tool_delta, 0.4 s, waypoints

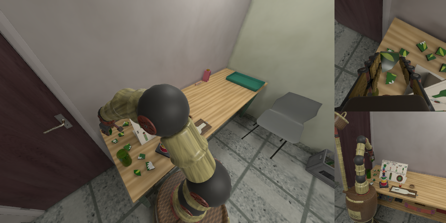R -397 631 460, -39 87 29, 39 -13 91, 44. Base. Camera 891, 0 70 71, 100 0 0

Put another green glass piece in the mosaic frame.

R477572381493498502496 B500500500
